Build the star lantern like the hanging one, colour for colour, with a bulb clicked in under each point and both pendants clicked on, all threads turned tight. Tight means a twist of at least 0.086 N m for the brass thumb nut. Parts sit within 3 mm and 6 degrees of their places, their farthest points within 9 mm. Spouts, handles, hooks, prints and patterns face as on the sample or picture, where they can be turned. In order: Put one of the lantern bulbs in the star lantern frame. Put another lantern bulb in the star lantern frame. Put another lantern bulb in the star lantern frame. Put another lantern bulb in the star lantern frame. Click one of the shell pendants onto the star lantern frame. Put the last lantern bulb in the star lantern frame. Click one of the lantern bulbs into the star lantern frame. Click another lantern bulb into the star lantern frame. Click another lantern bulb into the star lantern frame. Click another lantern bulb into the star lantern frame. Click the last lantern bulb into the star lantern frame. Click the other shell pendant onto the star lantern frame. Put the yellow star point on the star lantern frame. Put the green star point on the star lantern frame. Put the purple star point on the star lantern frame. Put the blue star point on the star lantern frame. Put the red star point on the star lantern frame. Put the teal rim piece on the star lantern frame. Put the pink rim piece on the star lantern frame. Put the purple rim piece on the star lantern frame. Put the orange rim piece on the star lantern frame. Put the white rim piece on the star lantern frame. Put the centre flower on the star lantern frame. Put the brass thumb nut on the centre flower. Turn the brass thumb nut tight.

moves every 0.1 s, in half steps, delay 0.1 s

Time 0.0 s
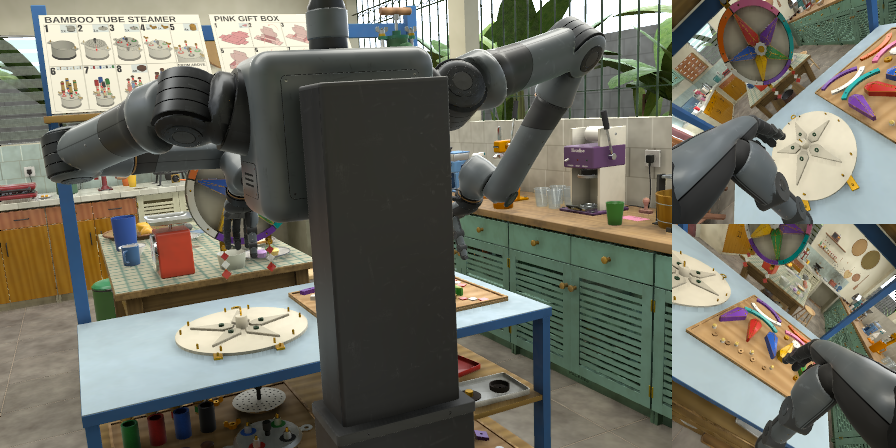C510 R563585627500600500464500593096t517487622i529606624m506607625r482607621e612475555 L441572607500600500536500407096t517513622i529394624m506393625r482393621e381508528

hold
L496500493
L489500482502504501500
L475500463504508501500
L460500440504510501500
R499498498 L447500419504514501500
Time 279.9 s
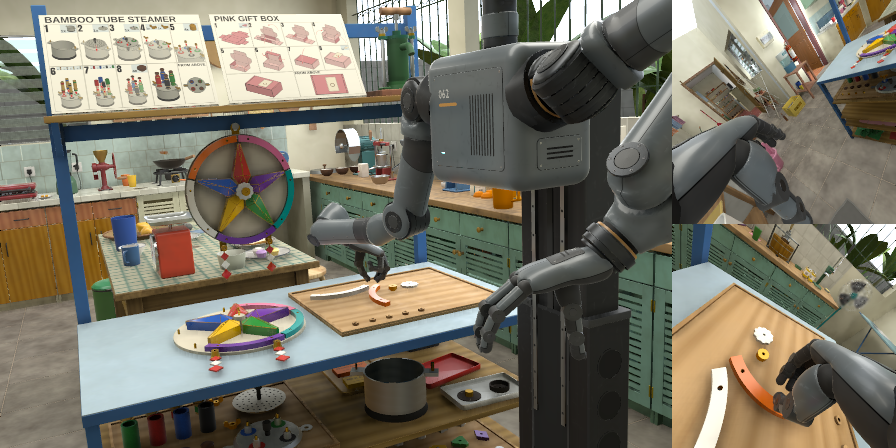C510 R516618700499600502599500514017t517532622i525565624m506566623r487540565e536561619 L555571437480598502598520491096t517513622i529394623m506393625r482393621e632456446

R500468500500470500500
R500488500500466500500e541508489
R502500501500462500500
R500500500500462500500
R500500500500462500500
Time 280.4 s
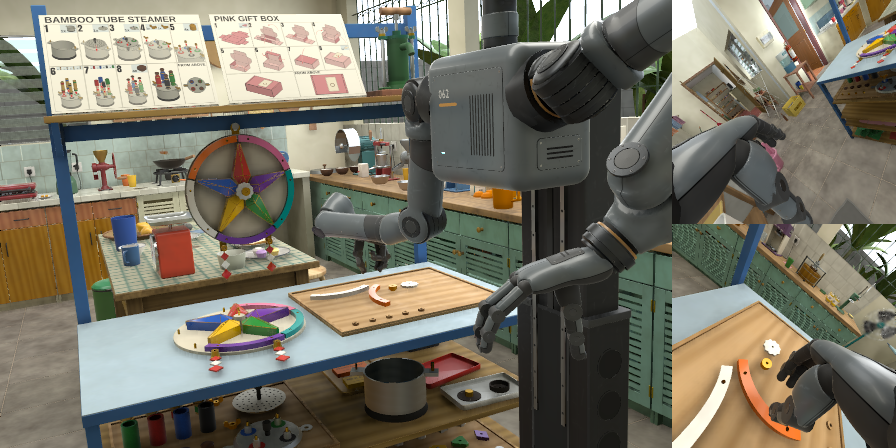C510 R516612700499600501590500544031t516523623i526570624m506571624r487540567e545564616 L555571437480598502598520491096t517513622i529394623m506393625r482393621e632456446

R500500500500462500500
R500500500500462500500
R500500500500462500500
R500502500500462500500
R500500500500462500500
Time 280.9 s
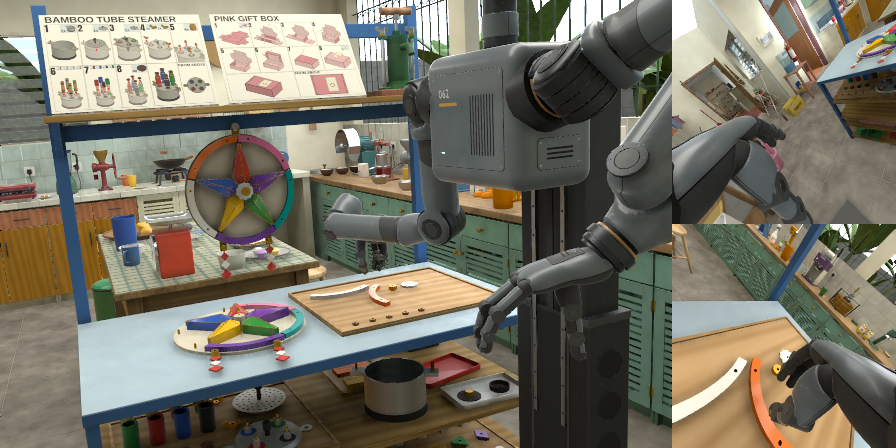C510 R516612700499600501568500573031t516523623i526570624m506571624r487540567e556564612 L555572437480598502598520491096t517513622i529394623m506393625r482393621e632456446

R500500500500462500500
R500500500500462500500
R502500499500462500500
R502500501499462502500
R500500500499464502500e543486502
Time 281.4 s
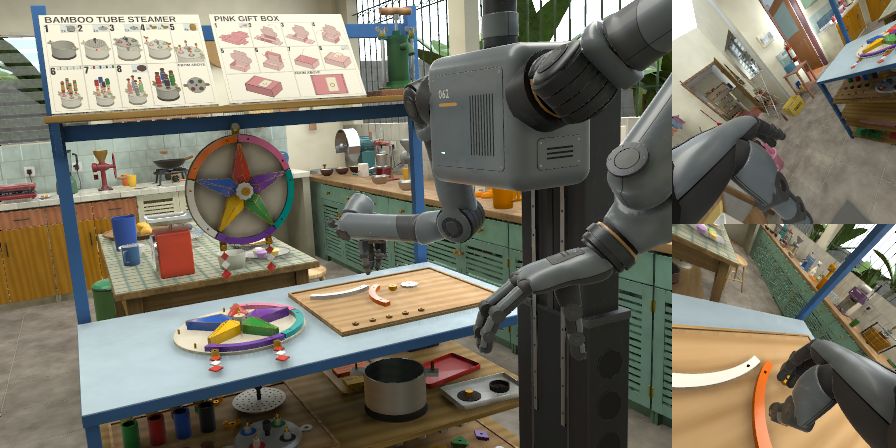C510 R516612700500600501538499593031t516523623i526570624m506571624r487540567e567563610 L555572437480598502598520491096t517513622i529394623m506393625r482393621e632456446

R500500500500462500500
R500500500500462500500e545482509
R500500500500462500500e554474520
R500500500500462500500
R500500500498462501500
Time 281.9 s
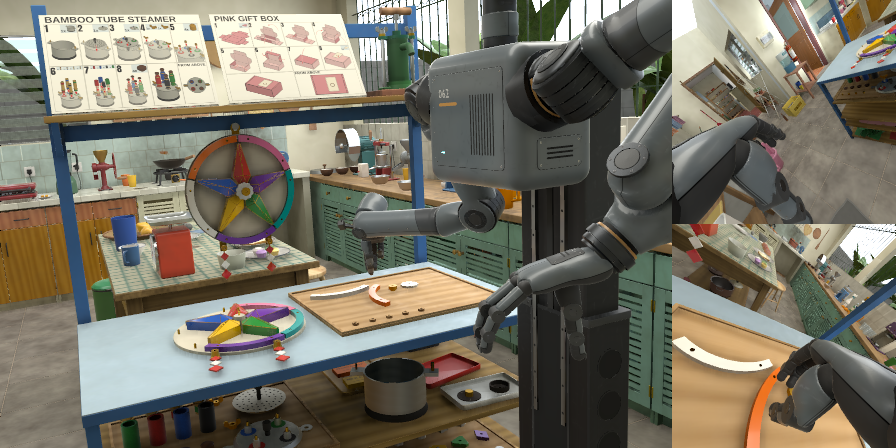C510 R516612700500600501503499600031t516523623i526570624m506571624r487540567e579558612 L555572437480598502598520491096t517513622i529394623m506393625r482393621e632456446

R500500500498462501500
R500498500500462500500e539474518
R500500500500464500500
R502500501500464500500
R502500501499462502500
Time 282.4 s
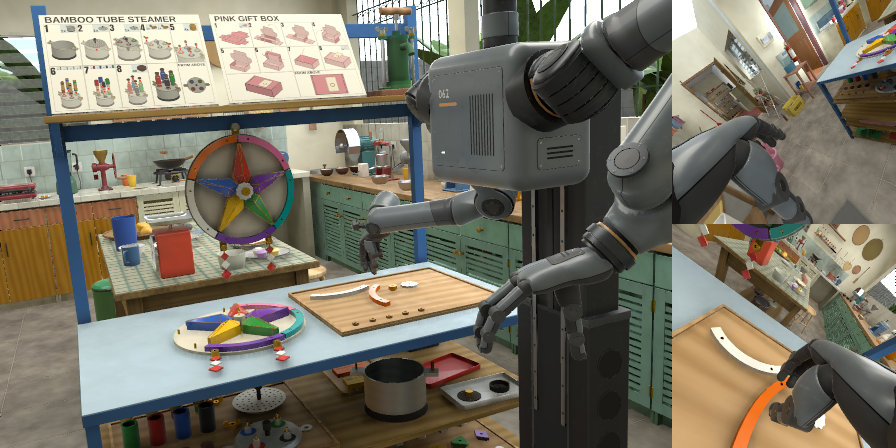C510 R516612700500600500468500595031t516523623i526570624m506571624r487540567e590551616 L555572437480598502598520491096t517513622i529394623m506393625r482393621e632456446

R500500500499462502500
R500500500500462500500
R500500500500462500500
R500500500500462500500
R500500500498462499500
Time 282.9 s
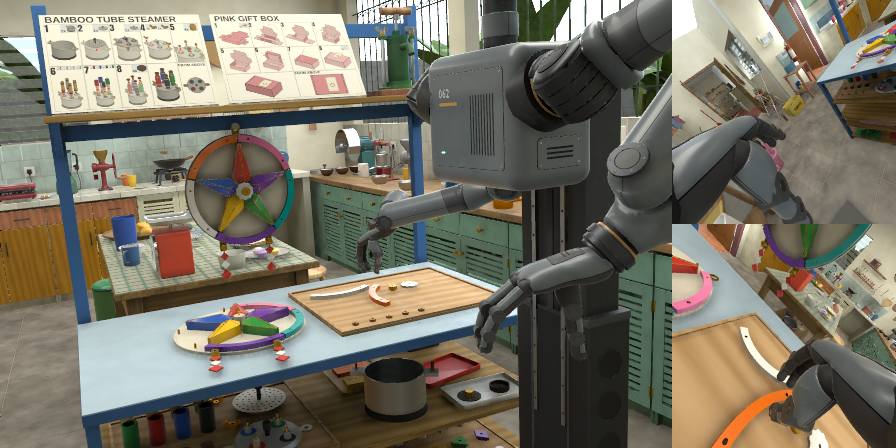C510 R516612700500600500436500577031t516523623i526570624m506571624r487540567e597542624 L555572437480598502598520491096t517513622i529394623m506393625r482393621e632456446

R502498501498462499500e515456542
R502498501499462502500e506470529
R500500500499462502500e501480523
R498500499500462500500e498484522
R498498499500462500500e492492519
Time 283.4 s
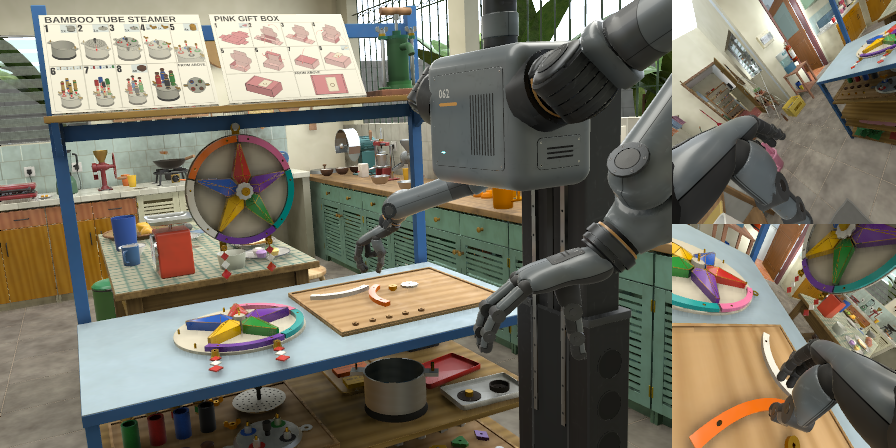C510 R516612700500600500413500549031t517523623i526570624m506571624r487540567e601533634 L555572437480598502598520491096t517513622i529394623m506393625r482393621e632456446

R498498499498462499500e489498516
R498500499498462499500e484508510
R500500500500460500500e480518504
R498498499500460500500e475524501
R500502500500462500500
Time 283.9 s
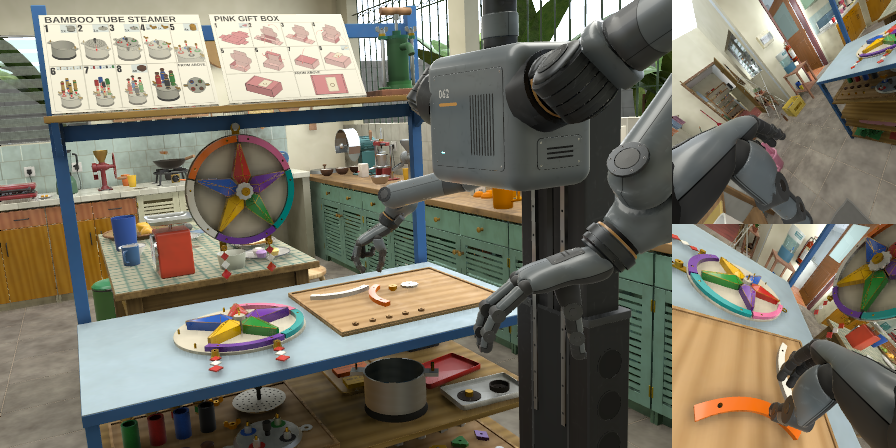C510 R516612700500600500401500515031t516523623i526570624m506571624r487540567e597533637 L555571437480598502598520491096t517513622i529394623m506393625r482393621e632456446

R500518500500466500500
R500538500500472500500
R500554500500482500500
R500560500500492500500
R500548500
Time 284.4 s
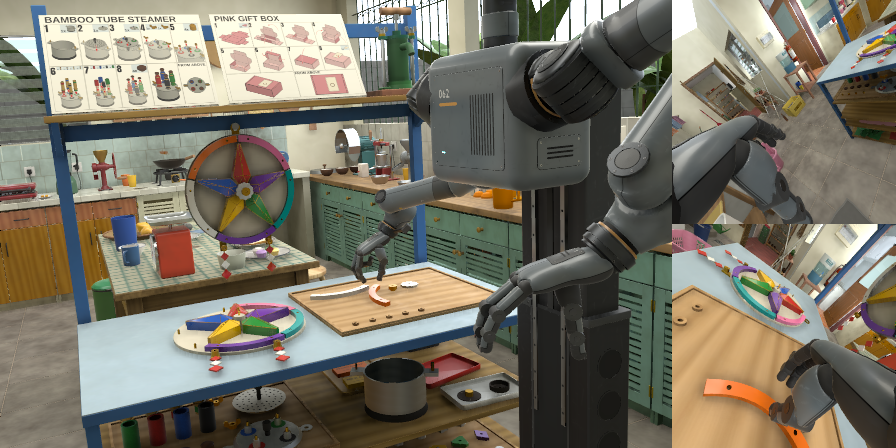C510 R516621700500600500400500490031t516523623i526570624m506571624r487540567e590537641 L555571437480598502598520491096t517513622i529394623m506393625r482393621e632456446

R500530500
R500514500
hold
hold
hold
hold
